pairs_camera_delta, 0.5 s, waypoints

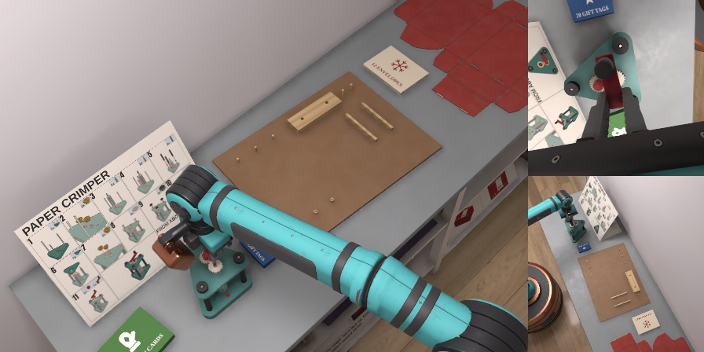R -112 159 1359, 7 57 82, 66 59 -47, 18. Camera 1403, -7 -57 -82

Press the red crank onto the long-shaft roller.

position x=+1 y=+9 z=+13 grip=-18
